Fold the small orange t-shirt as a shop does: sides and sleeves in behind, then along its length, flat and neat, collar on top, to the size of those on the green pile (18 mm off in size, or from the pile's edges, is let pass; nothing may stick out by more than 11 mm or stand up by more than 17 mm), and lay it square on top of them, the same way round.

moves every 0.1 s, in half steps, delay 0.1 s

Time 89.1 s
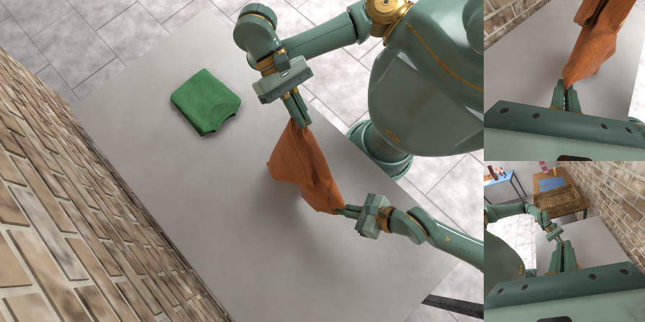C572 R521667320547552429418495443003e507703386 L554746286431567527545510589004e659720250

R475520513500500506500 L516458459483502485500
R476520511500500506500 L514456463483502487500
R478520509500500506500 L511454466483502487500
R478520509500500506500 L509452468484502489500
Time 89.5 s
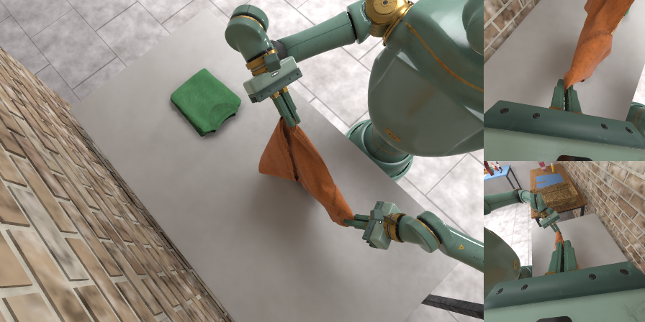C572 R515671322545553428418492443003e506706390 L557737277439577520548516586004e658710246

R478520511498500506500 L509450468484504489500
R478518511498502506500 L509448468484504489500
R478518509498502506500 L509444470484502489500
R478518507 L509440472484502489500
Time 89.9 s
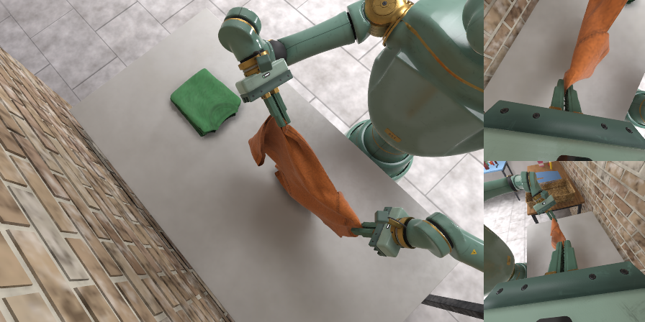C572 R511675324543554427419488443003e507709392 L559727270446583512551521583004e655700244

R478518507500500506500 L507438472482502489500
R478518507500502506500 L507436474484502491500
R478518507498502506500 L507434478484502491500
R478518507498502506500 L505432478484502489500
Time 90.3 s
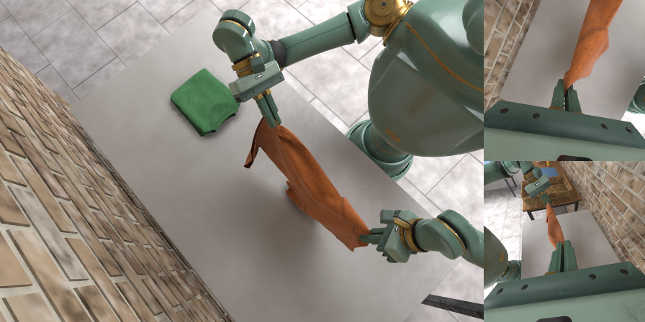C572 R506679325540555427419485444003e507711394 L561714264452588503554527580004e652689243

R478516505500500506500 L503430480484504489500
R478516505500500506500 L503430482484504489500
R482514505498502506500 L503432486484502491500
R486512503 L502438490486502491500
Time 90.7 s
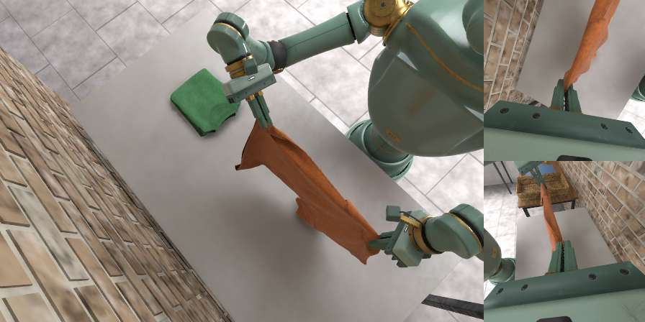C572 R501683326538556426419481445003e508713395 L561700260459591494558531575004e648678244

R488508503500502504500 L500448494488502493500
R490506502500500504500 L500462496492500496500
L500480498
L500492498498500500500
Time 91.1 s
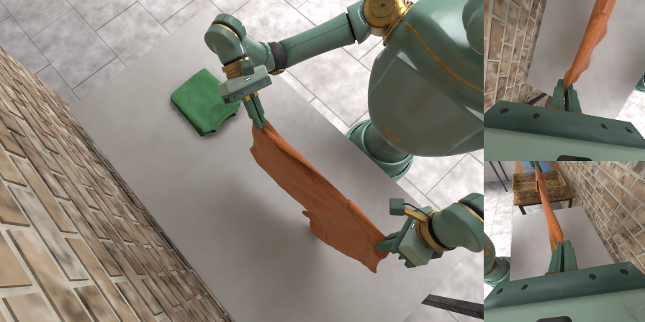C572 R498685327535556425419478446003e508715395 L561689258464592487560534572004e645668247

hold
hold
hold
hold
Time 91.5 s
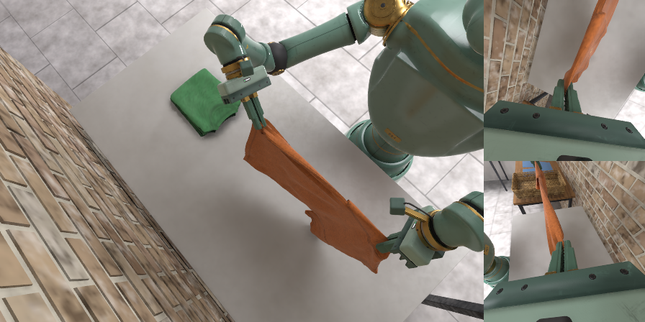C572 R498686327535556425419478445003e508715395 L561688258464592487560534572004e644668247

hold
hold
R500498502
hold
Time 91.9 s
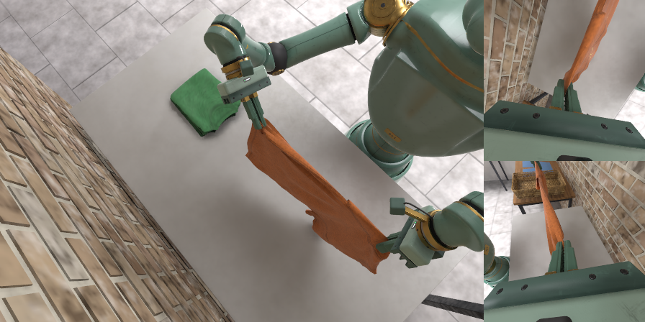C572 R498686327535556425419478446003e508715395 L561688258464592487560534572004e644668247

hold
R502498502
hold
hold
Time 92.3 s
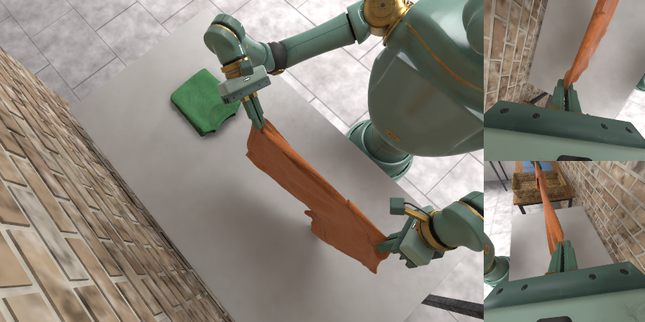C572 R498685327535556425419478446003e508715395 L561688258464592487560534572004e644668247

hold
hold
hold
hold
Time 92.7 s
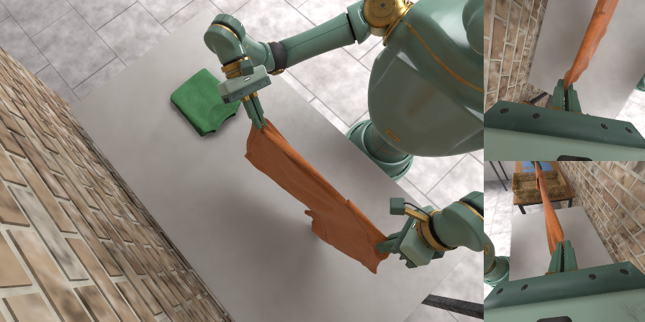C572 R498685327535556425419478446003e508715395 L561688258464592487560534572004e644668247

hold
hold
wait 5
R492500494500506496500 L494500494498500502500
R485502485502512494500 L485500485
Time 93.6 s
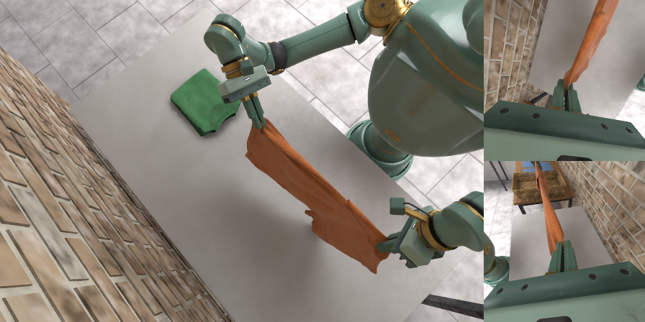C572 R498685327535556425419478446003e508715395 L561688258464592487560534572004e644668247

R475504475504520490500e507500472 L475502475496500504500
R469502469507526488500e508498464 L467502471494500504500
R465502465507528486500 L465502469494500506500
R465504467507528486500 L465500467494500506500
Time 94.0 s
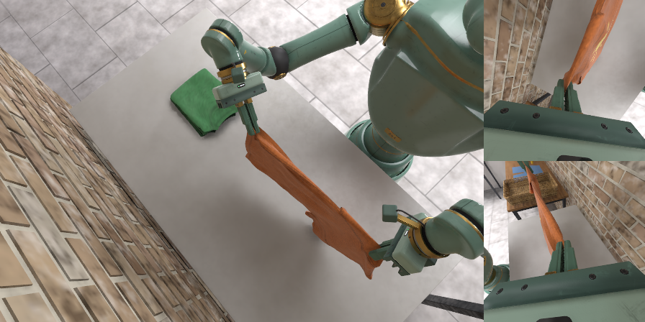C572 R493686322529556423411485456003e509714390 L556689254462591484560537571004e641669247

R465504467507528488500 L463500466492500506500
R463504466507528488500 L463500466492498506500
R463502466507528486500 L465500469494498506500
R465502467507528486500 L465502467494498506500
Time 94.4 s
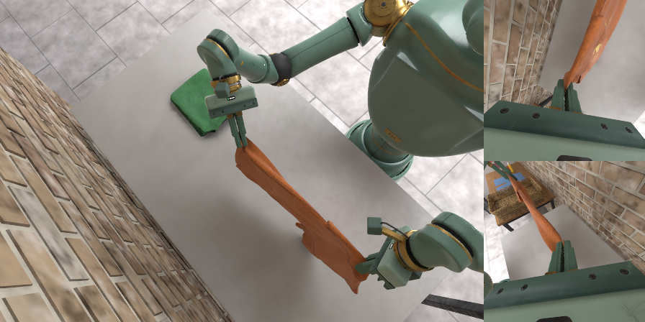C572 R485687315520558421404496473003e510713383 L549689246460589480558542570004e635672249

R465504467507530488500 L465502467492500506500
R465504467507530488500 L465500469492500506500
R465502469507528488500e511484468 L465500469494500506500
R465502469507528488500 L463500468494498506500
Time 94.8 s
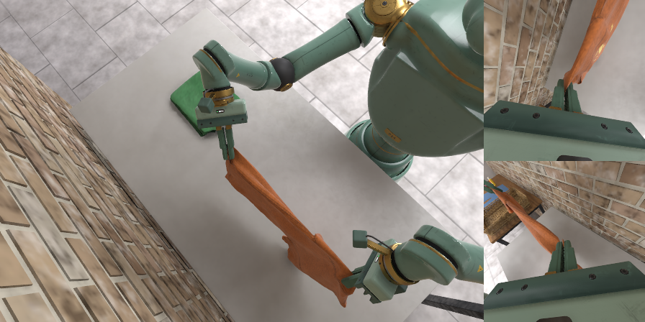C572 R478688308510560421400507493003e512710378 L541690239457587476557546568004e630674250

R465504469507528486500 L463500466494498506500
R465504469507528486500 L465500469492500506500
R467504471505528488500 L467500471492500504500
R471502475504524492500 L471498473494498504500
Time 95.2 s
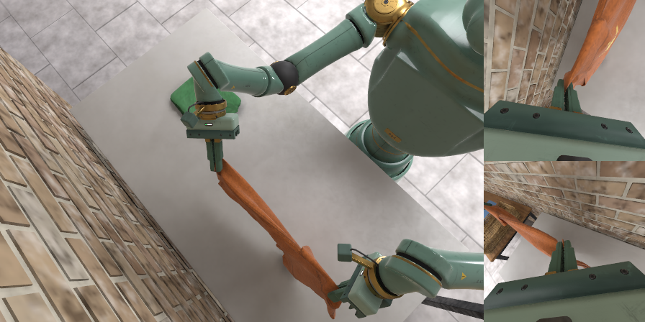C572 R470690301501564423402517513003e513704372 L534691233455585473555550567004e624675253

R479502481504520494500 L477498479496498504500
R485498485502514494500 L485498487496500504500
R492498492 L494498494
L498498498
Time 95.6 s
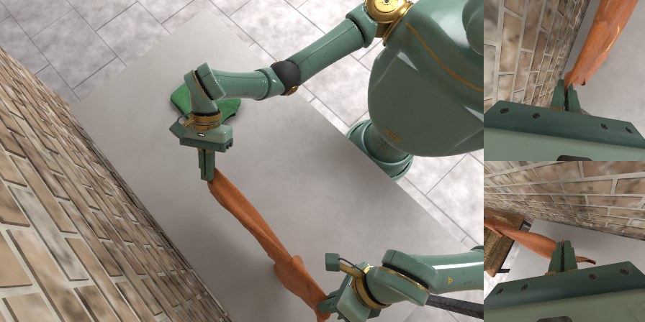C572 R466691296495567426406522527003e514700369 L529691228454583470554553565004e619674256

hold
R500498502500502500500
hold
R502498502
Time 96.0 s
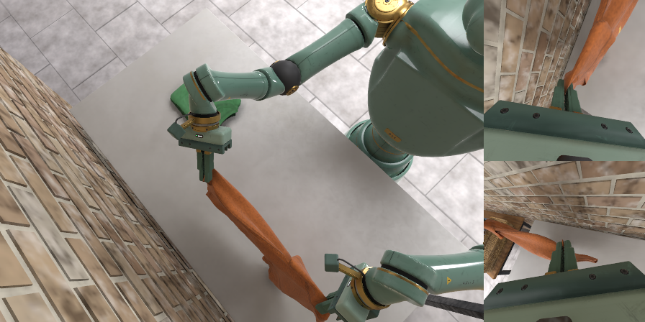C572 R465690296494566426407523528003e514700369 L528691227453583470554554565004e619675257

hold
hold
hold
hold
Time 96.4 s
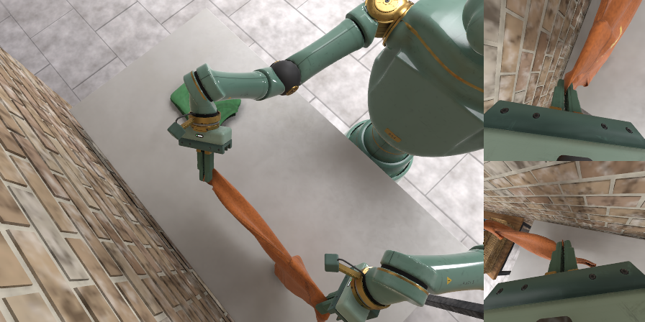C572 R465690296494567426407523528003e514700369 L528691227453583470554554565004e619675257

L502496502
hold
hold
hold
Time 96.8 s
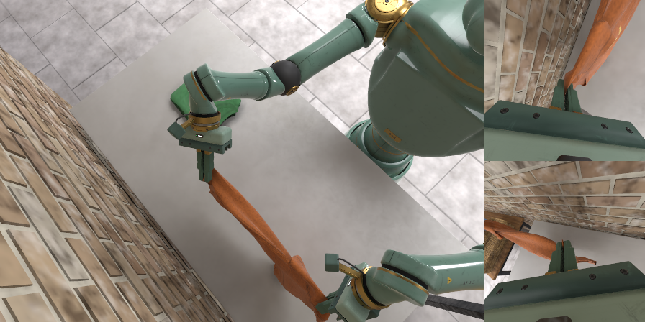C572 R465690296494567426407523528003e514700369 L528691228453583470554554565004e619674257

hold
hold
R506512506 L508512506
R512528510500498498500 L513526513502500500500
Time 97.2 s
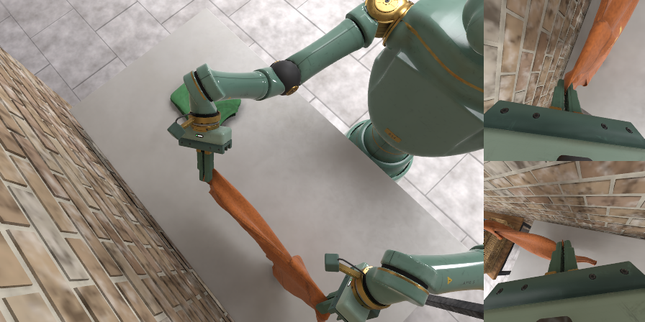C572 R465690296494567426407523528003e514700369 L528691228453583470554554565004e619674257

R519544515502498496500 L521544519502500498500
R523552519502498496500e510556510 L525552523504500496500
R525558523502498496500e513562513 L529560525504500496500
R525560525502498494500 L529558527504500496500
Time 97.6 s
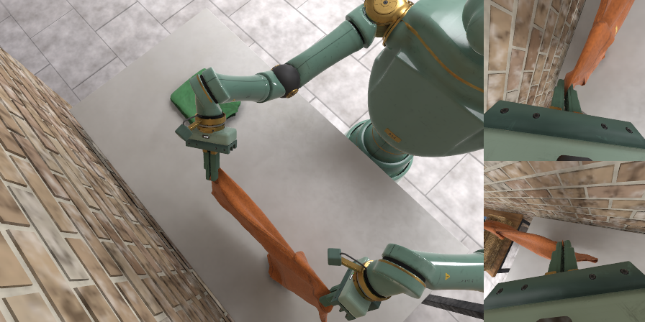C572 R468699299496567426407524527003e515709371 L532699231454584471554552566004e624680253

R527558525504498494500 L529556527504502496500
R527556525504496496500 L531556529504502494500
R529554525502496496500 L531554527
R529556527502494496500 L531554529504500496500
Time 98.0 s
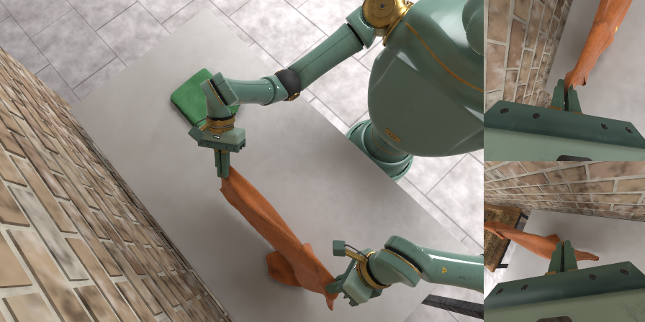C572 R474711304499569427407526527003e518721376 L538711236456586473556549567004e631687249

R529554527504494496500 L533554531504500496500
R531554527504494496500e521544525 L535554531504500496500
R531554529502494496500e523544525 L535552529504500496500
R533552529502494494500e523544527 L533552531504500496500
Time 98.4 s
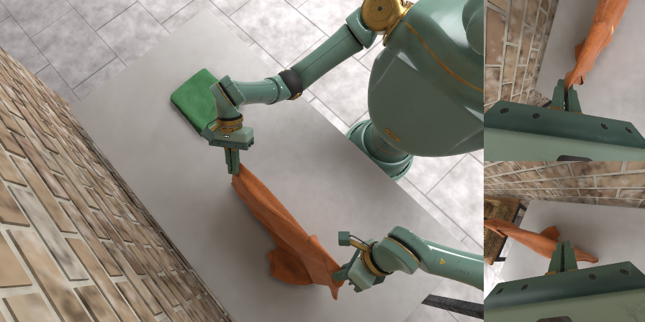C572 R480722310503570429407528524003e521731382 L545723243458587475557547568004e637692247

R531552529504496496500 L535552531504502494500
R531552529504496496500 L535552531
R533552529504494496500 L537552532504500496500
R533552529502494496500 L537550534504500496500
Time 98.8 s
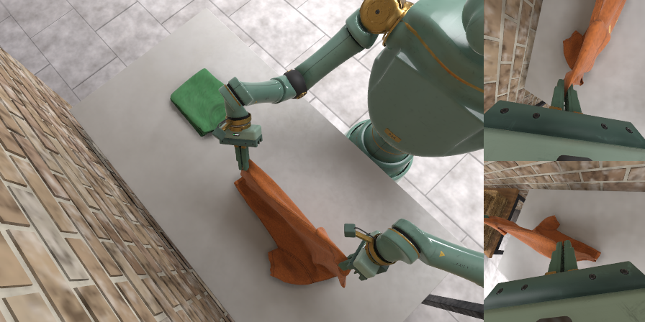C572 R486733316507571430407530522003e526740388 L551734249461589477558543569004e642697245

R533550531502494496500 L535548533504500496500
R533550531502494496500e531532529 L535550533502500496500
R533550531504496496500e533532525 L537550534502500496500
R535550529504496496500e533530527 L539550534504502496500
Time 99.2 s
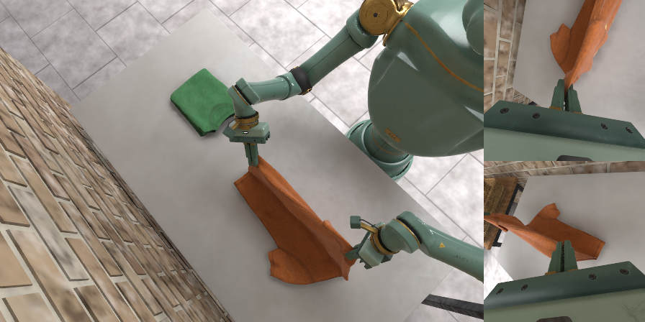C572 R493744322511572432407532518003e532747395 L559744256463591479559540570004e647702245

R535548529504494496500e533528529 L539548534504502494500
R535548531502494496500 L537548536504500494500
R533550531502494494500 L537548536
R533548531 L537548536504500496500
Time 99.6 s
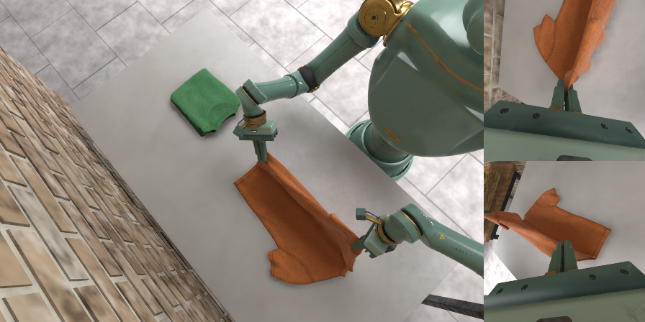C572 R500755328515573434407534516003e540754401 L566755263466592481561537571004e652707245

R535548531504494496500 L537548536504502496500
R535548531504492496500e537520524 L539548534502502494500
R533550531504492496500e539518520 L539550534502502494500
R535550531504492496500e539516522 L539550536502502492500
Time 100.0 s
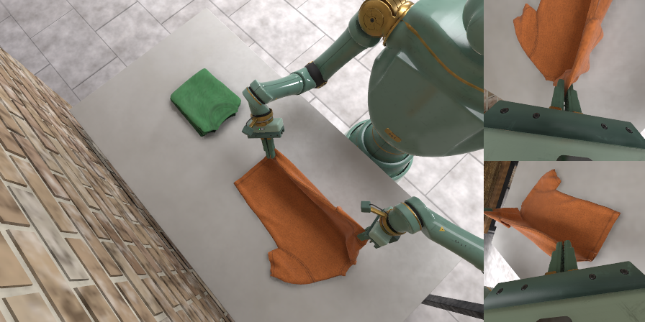C572 R507765335520574436408536513003e547758407 L574765270468593483562534571004e656712246

R535550531504492498500 L539548536502502492500
R535550531504492498500 L539548536502502494500
R535548531504492496500 L539548536502502494500
R537546532506492496500 L538546538500502492500
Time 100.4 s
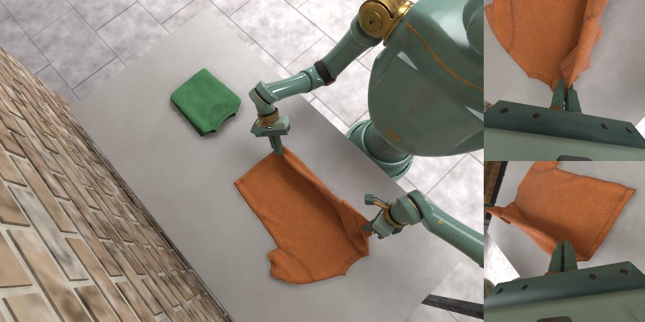C572 R514775341525575439408537509003e556762412 L582775277473595485564530571004e659717248

R537542534506492496500e537510520 L540542538500502492500
R539538536504492496500 L542538540502502492500
R541534536504492496500 L544534540502502492500
R540530538506494496500 L544530542502502492500
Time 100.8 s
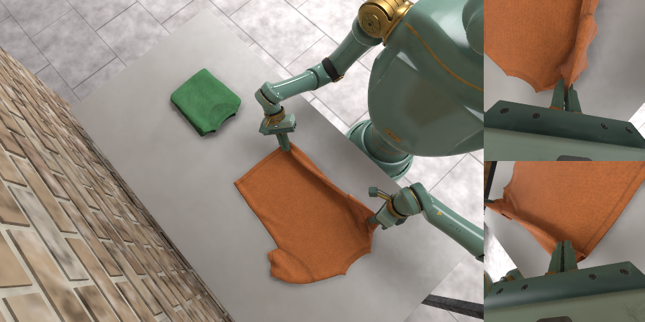C572 R522785348530577443408540505003e563763416 L590785285477596486567526570004e661722250

R542526540506496494500 L546528544502500490500
R544522542506496492500e535500531 L548526544503500488500
R542518540506496492500 L546522542503502488500
R539514536506496494500 L542518538504502490500
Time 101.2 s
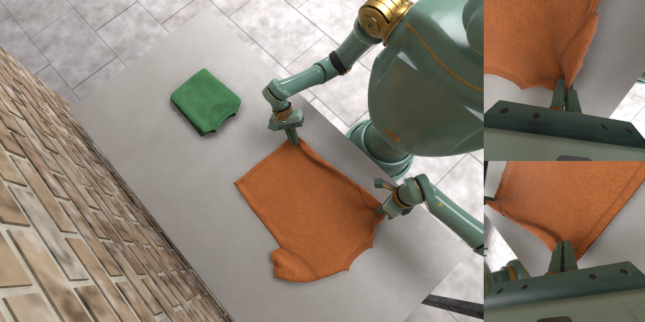C572 R531790357535578447410543504003e570764423 L600791294484598488568520570004e662727253

R531512529504498496500 L533512531502500492500
R523506521504498496500 L525508523502500494500
R513502513 L513504513
hold
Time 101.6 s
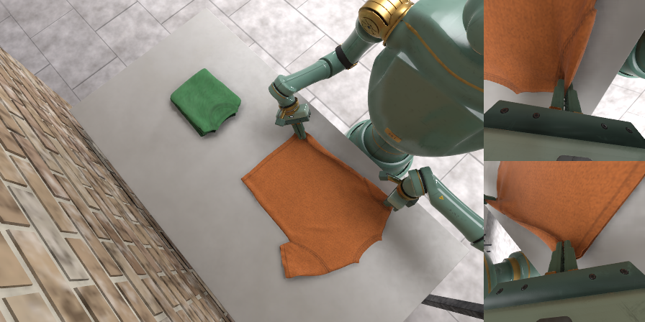C572 R537793363538578451411546504003e575763429 L607794300489599489570515570004e663730255

R500500500
hold
hold
hold
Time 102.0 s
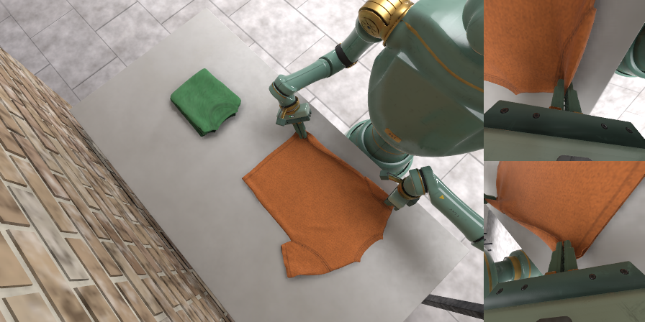C572 R538793363539578451411546504003e575763429 L607794301489599490570515570004e663730255

R500500500 L500500500
R500502500
hold
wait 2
R500492500502506498500 L498490498500500498500
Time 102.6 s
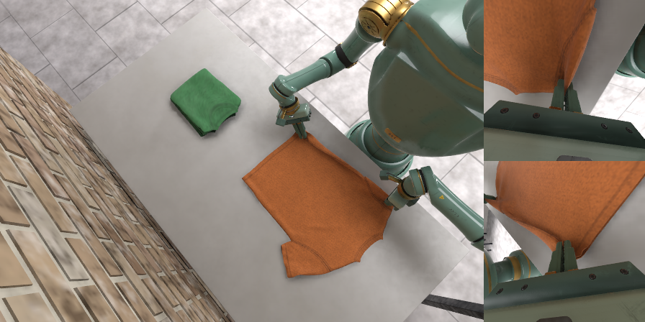C572 R538793363539578451411546504003e575763429 L607794301489599490570515570004e663730255

R500484500504512496500 L496478496502500496500
R500478500506516492500 L492468494504500494500
R500474500506520490500e496496510 L488464490506500494500
R498474500508524490500 L485464487506500492500
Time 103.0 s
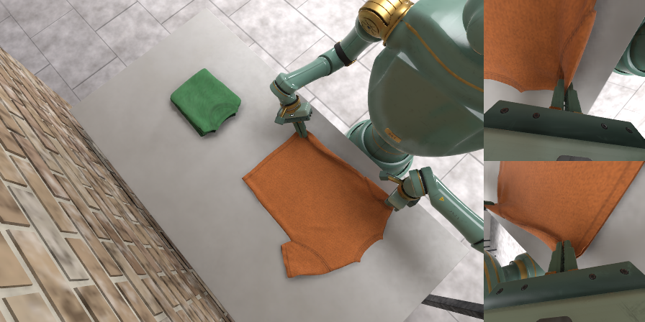C572 R538790363537579451414549513003e574762431 L606789300492599492570512570004e661727253

R498478498508524490500 L485468485506500492500
R496482498508524490500 L483474483508502490500
R496486498506524490500 L481480483510502490500
R492488494506524490500 L479486481512502489500
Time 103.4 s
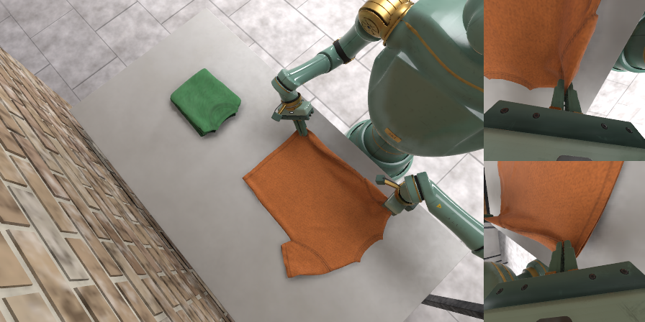C572 R537786363534579449421553531003e573761433 L602783296498600497571504570004e658722251

R488490492508524488500 L477488479513502487500
R484490489508524488500 L473488475513502485500
R483492487506524490500e487502487 L471490475513504485500
R483494485506524490500e491504484 L473492475515504487500
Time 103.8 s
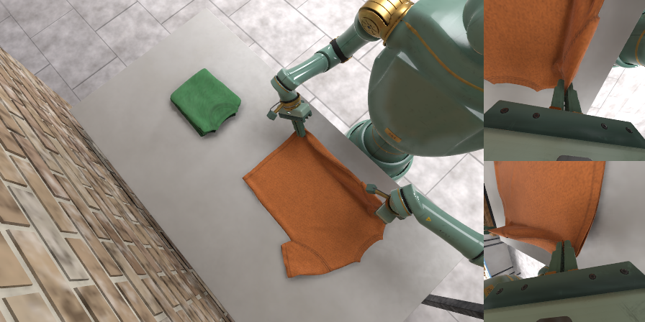C572 R534784361531580448432557547003e570761434 L597781292508600506572490569004e654718249

R485496485506524490500 L473494477515502487500
R485500487506522490500 L473500477515500487500
R485506487504522490500 L473506477513500487500
R485508487504522490500 L475512477513500487500
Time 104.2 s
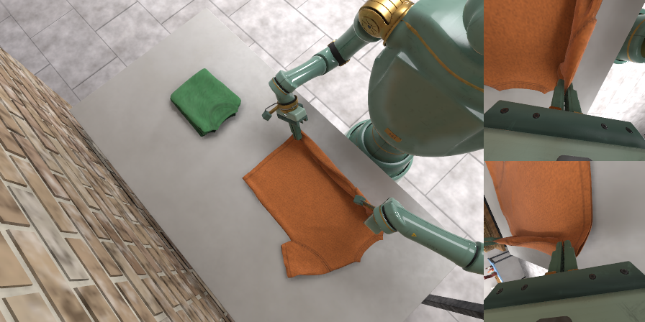C572 R531783358528580447446559560003e568761431 L592780287518597517571476566004e648717249

R485510487504522490500 L477518477513500487500
R486514489504522490500 L477522479513500487500
R486518489504522490500e509508478 L479522481511500486500
R486518489504522490500e509508476 L481524483511500486500
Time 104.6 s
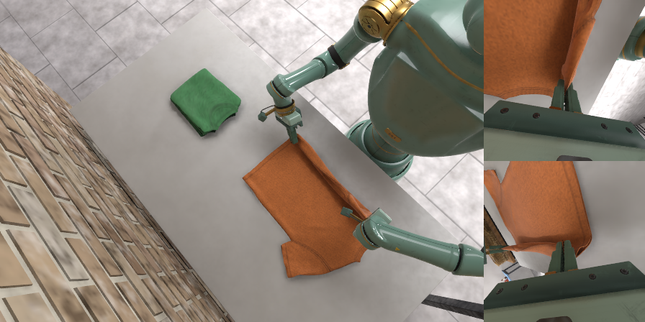C572 R528786355525580445461560569003e568762428 L587784282528593526568462563004e641718252

R488518490506520490500e507506478 L483524483510500488500
R488518492506520492500 L485526487510500490500
R492518494504518492500 L486524491508500490500
R494516496502514494500 L492520494506500492500
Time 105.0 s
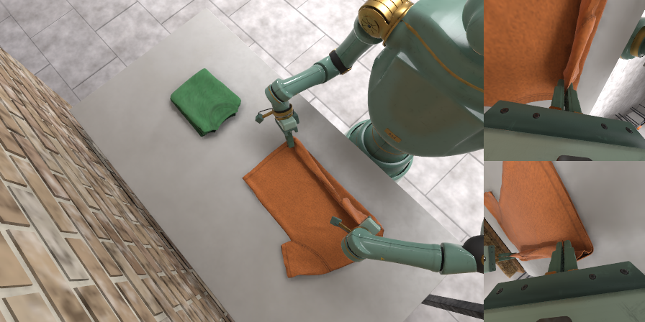C572 R525790353522580445475559577003e570764424 L583790279535587533564452559004e634720256

R496512498502510496500 L494514496504500496500
R498506498 L498508498502500498500
hold
L500500500
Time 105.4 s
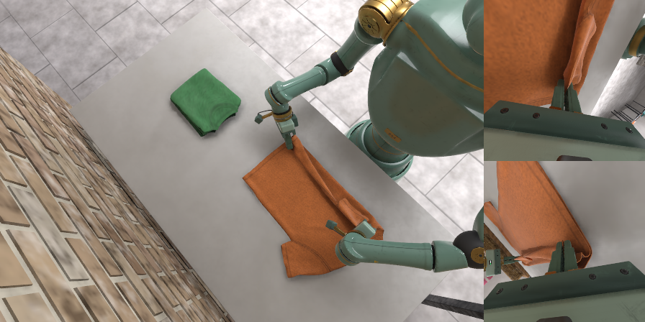C572 R524793353521581445482559579003e571764422 L582792278538585535563448558004e630722259

hold
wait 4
R496500502500504500500 L502500502502500498500
R492500502502506502500 L502500502504500496500
R488502501504510504500 L504502504504500494500
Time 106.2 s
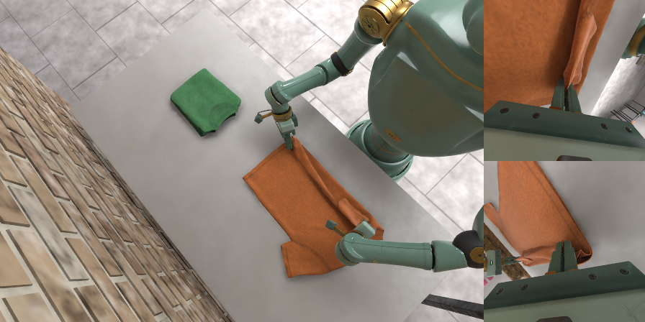C572 R524793353520581444483559579003e571764422 L582792278539585536562447558004e629722259

R486502501504512508500 L504502504504500494500
R486502501504512508500 L506502506506500494500
R488502501504510506500 L506500504506500494500
R490500502504508504500 L504500504504500494500
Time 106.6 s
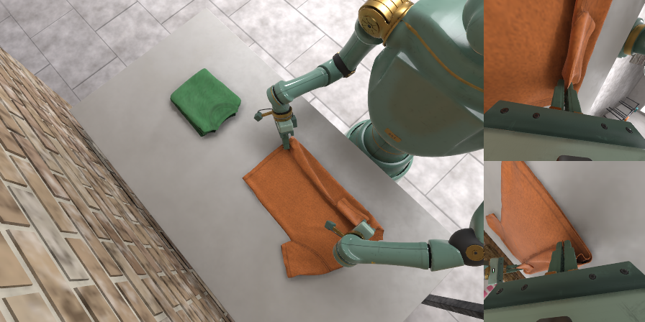C572 R521793353512583445486556582003e573764421 L583793279542582539560442555004e628723260

R492500502504506504500 L502500502502500496500
hold
hold
hold
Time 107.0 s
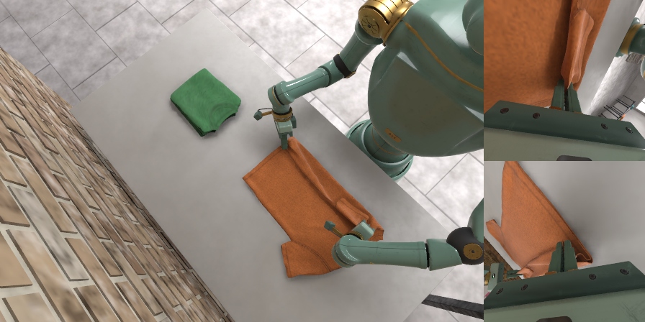C572 R519793353509584447488554583003e573765420 L583793280544580540559440555004e626723261

hold
hold
hold
R500500500500500500517 L500500502500500500515
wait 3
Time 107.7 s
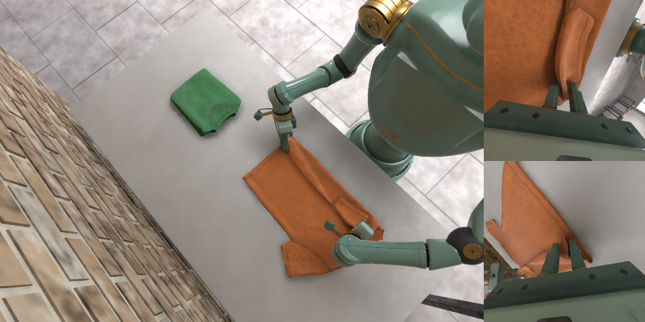C572 R519793353509584447488554583020e573765420 L583793280544580540559440555019e626723261

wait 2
R486498499e490500492 L490492490
R470494501500500500504e476498489 L479486479500500500503
R458488498e462496488 L471476473
R454482498500502498500 L471470475496500502503
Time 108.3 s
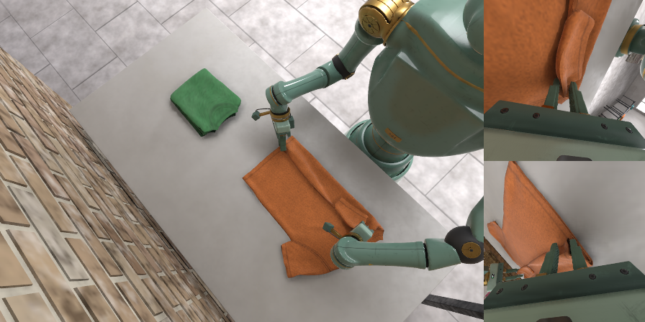C572 R516793353509584447488554583024e571764419 L581792278544580540559440555022e624722262

R460470496502508496500 L477464477488496509500
R468458495504514494505 L483458483481494515503
R476446495506518494500e458490496 L489454488479492517500
R480438495506518494500e454488498 L490450490479492519504
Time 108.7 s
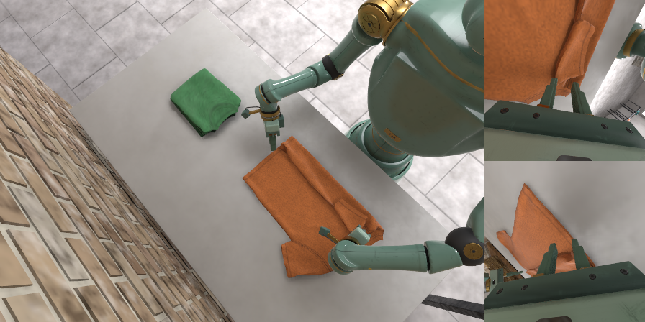C572 R508787352508585448493553585029e561763418 L576785273538585535561448560028e624717259

R482438495506520494500e452484502 L492450494481490519500
R486442493506522492506e452482504 L494450496483490517503
R488446492506524490500e452480504 L496452498487488515500
R490448492506526490504e448478504 L500454498493486516504
